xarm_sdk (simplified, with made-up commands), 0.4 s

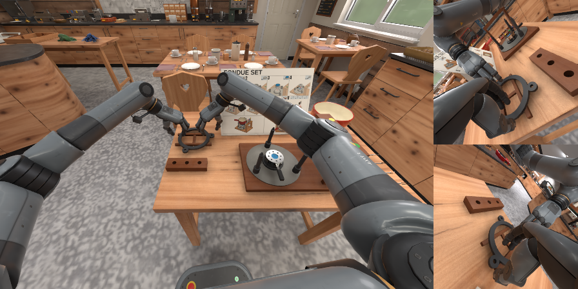R 652 -50 853, 11 3 -99, -26 97 0, 52, tips 17 13 123, 27 81 125, 6 81 124, -13 40 67. L 648 98 855, 12 -1 -99, 2 100 -1, 30, tips 17 -24 123, 26 -70 124, 6 -70 125, -13 -41 66. Base. Camera 131 -11 1285, 70 -9 -71, -13 -99 0
right.set_servo_cartesian([652.1, -49.8, 853.3, 179.9, 6.8, -165.1])
right.set_gripper_position(458)
right.move_thumb(17.0, 12.7, 123.5)
right.move_index(26.6, 80.8, 124.6)
right.move_middle(5.6, 81.0, 124.4)
right.move_ring(-13.1, 40.0, 66.7)
left.set_servo_cartesian([648.5, 97.8, 855.2, -179.7, 6.6, 178.9])
left.set_gripper_position(263)
left.move_thumb(17.1, -24.0, 123.4)
left.move_index(25.6, -70.0, 124.4)
left.move_middle(5.6, -70.4, 124.8)
left.move_ring(-13.1, -40.5, 66.3)
base.move(0.0, 0.0, 0.0)

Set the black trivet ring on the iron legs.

right.set_servo_cartesian([650.5, -48.8, 835.4, 179.9, 6.9, -165.1])
right.set_gripper_position(456)
right.move_thumb(17.1, 12.6, 123.5)
right.move_index(26.6, 80.9, 124.4)
right.move_middle(5.6, 81.3, 124.1)
right.move_ring(-13.0, 40.0, 66.0)
left.set_servo_cartesian([648.6, 97.7, 838.1, -179.7, 6.6, 178.9])
left.move_thumb(17.3, -23.9, 123.3)
left.move_index(25.2, -70.1, 124.4)
left.move_middle(5.6, -70.5, 124.8)
left.move_ring(-13.4, -40.6, 65.5)
